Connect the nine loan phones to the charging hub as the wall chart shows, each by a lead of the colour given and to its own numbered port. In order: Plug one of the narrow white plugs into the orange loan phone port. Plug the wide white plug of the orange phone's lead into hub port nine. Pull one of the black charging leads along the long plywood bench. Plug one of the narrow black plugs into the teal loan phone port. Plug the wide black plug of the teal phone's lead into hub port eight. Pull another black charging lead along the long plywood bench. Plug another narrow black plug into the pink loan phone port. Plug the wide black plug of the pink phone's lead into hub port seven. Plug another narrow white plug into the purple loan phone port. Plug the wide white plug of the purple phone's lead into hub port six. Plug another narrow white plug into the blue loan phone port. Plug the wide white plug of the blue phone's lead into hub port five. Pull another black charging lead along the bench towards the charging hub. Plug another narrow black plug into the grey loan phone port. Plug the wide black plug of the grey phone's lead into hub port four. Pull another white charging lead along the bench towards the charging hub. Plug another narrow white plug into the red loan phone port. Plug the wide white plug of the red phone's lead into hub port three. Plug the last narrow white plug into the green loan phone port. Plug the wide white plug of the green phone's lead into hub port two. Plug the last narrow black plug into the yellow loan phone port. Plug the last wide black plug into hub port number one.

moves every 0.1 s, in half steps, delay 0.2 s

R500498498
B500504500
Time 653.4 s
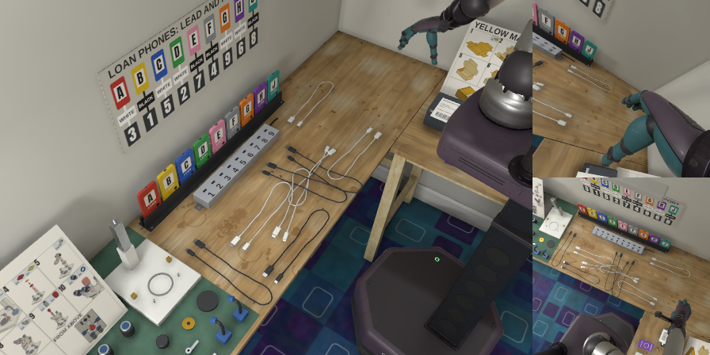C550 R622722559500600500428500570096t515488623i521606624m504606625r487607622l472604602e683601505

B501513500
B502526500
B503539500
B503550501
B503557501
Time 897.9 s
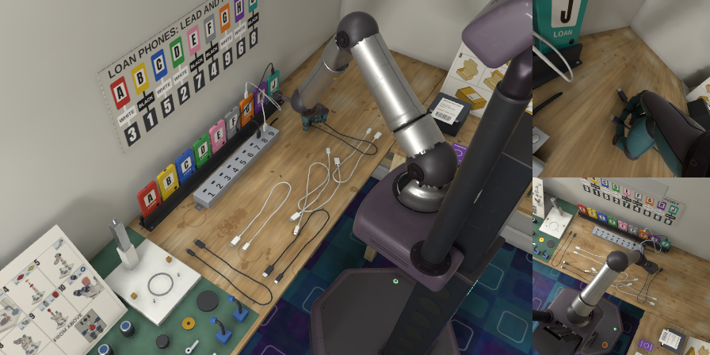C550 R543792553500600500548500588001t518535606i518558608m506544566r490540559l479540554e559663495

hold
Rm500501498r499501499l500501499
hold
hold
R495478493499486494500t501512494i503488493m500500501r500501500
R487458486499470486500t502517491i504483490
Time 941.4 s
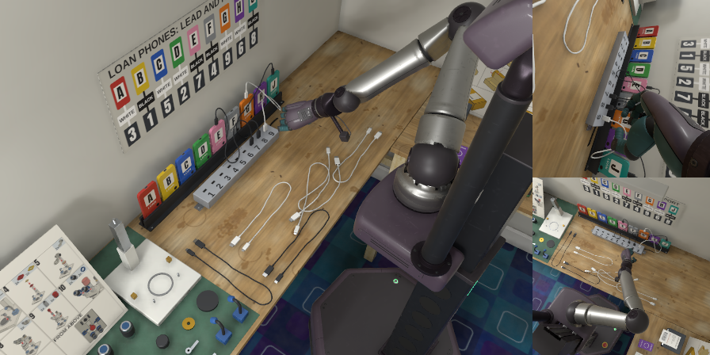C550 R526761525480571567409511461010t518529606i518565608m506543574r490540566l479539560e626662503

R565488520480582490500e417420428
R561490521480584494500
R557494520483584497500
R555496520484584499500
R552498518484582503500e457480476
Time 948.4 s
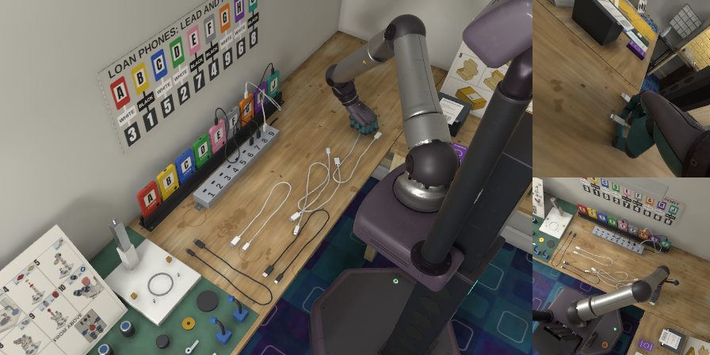C550 R589797550500600499586500449004t518533606i518561607m506543574r490540566l479539560e594677515

Rt500496500i501495500
Rt500501499i500499499
Rt500506498i500497498m500500497r500500498l500500498
Rt501509497i501495497r500500497
R500498498m500500497l501500497
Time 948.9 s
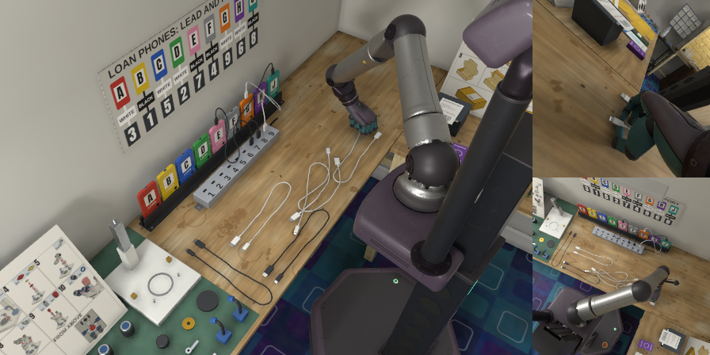C550 R589797550500600499586500449003t517532606i519557607m506543574r490540566l479539560e594677515

R500492498t501507497i501493497m500500497r500500497
R502486498m500500497r500500497l501501498
R502476498i501492496m500500497l500500498
R502466498t500507497m500500497r500500497l500500498
R500458498
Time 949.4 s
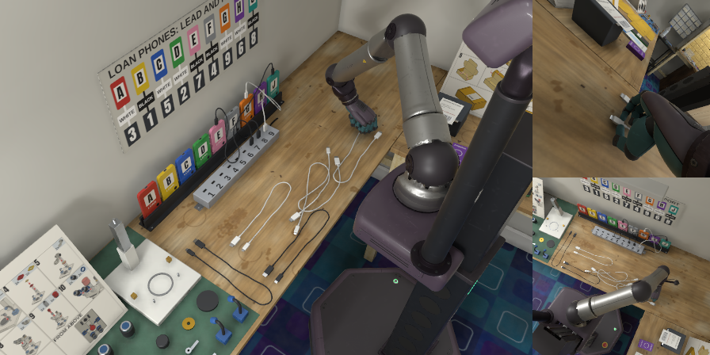C550 R589796550500600499586500449001t518534606i518557607m507543569r491540561l479540556e594677515

R500460500m500500497r500500497l500501498
hold
Rm500500497r499501498l500501498
R502496498
hold
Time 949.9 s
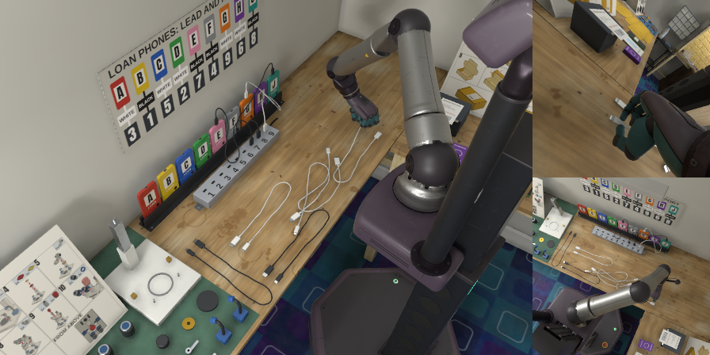C550 R589789550500600500586500449001t517534606i518557608m507543565r491540558l479541553e595672513

Rm500502499r500502499l500501499
R500496498500498500500t501509496i502491495
R494480499494486501500t501515492i503486491m500501500
R486462501486468503500t502518490i504483489
R478452502476448503500
R472452501468436504500i504482488
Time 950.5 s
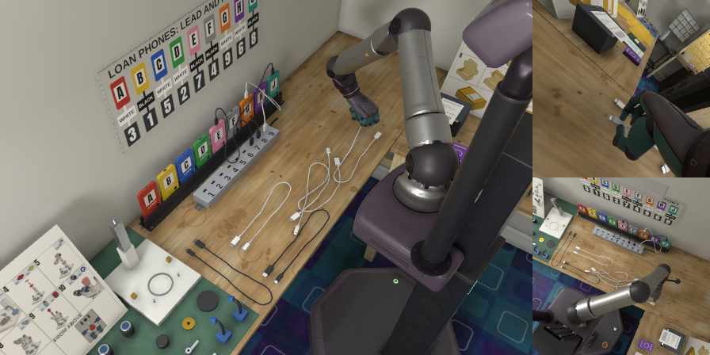C550 R588788550500600498588499452001t517534606i519557608m507545563r490542556l478542551e595672513

R470456502464428501500t502519489
R468460502461426497500r500501500
R464462503462424493500
R462464503464424491500
R460466504465424486500
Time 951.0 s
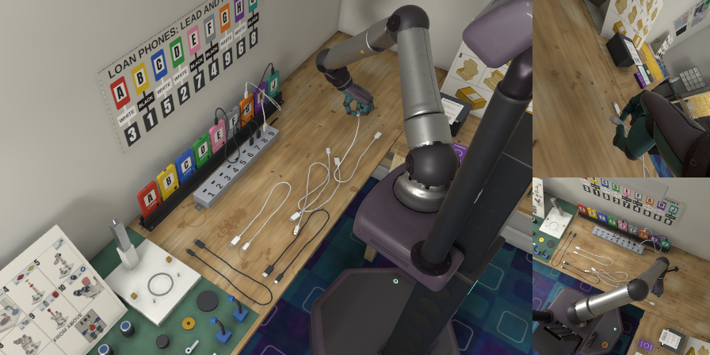C550 R583779550505597475600494497001t517534607i518557608m507545563r490543556l478542551e593668511

R460468504466424482500
R458468504467424478500
R456470504471424475500
R454470503474424472500
R454472503476424472500
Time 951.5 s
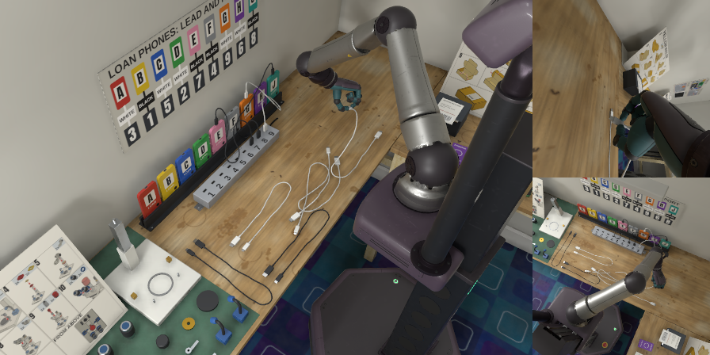C550 R576772550533586462586490551001t517534607i518557608m507545563r490543556l478542551e585668510

R454474503480424469500
R454474503484422468500
R452476503488422468500
R451476501490422467500
R451476501494422467500
